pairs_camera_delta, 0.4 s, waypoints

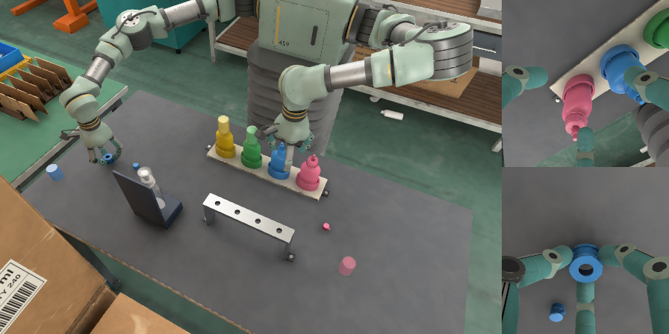R -479 -34 1073, -2 62 79, 33 -74 59, 28, tips 0 -22 147, 19 11 147, -19 11 147. L 101 -35 891, -2 62 79, -82 -46 35, 77, tips 0 47 147, 40 -23 147, -40 -23 147. Base. Camera 861, 1 -62 -79

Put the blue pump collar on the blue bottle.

R: position x=+87 y=-33 z=-50 rotation rx=+0.3 ry=-19.9 rz=-25.2 grip=-4 thumb thumb_x=+0 thumb_y=+1 thumb_z=+0 index index_x=-2 index_y=-1 index_z=-1 middle middle_x=+2 middle_y=-1 middle_z=-1 | L: position x=+24 y=+64 z=-15 rotation rx=+1.0 ry=-33.8 rz=-43.3 grip=-1 thumb thumb_x=+0 thumb_y=+0 thumb_z=+0 index index_x=+0 index_y=+0 index_z=+1 middle middle_x=+0 middle_y=+0 middle_z=+0 | base forward=+0 left=+0 turn_left=+0.0
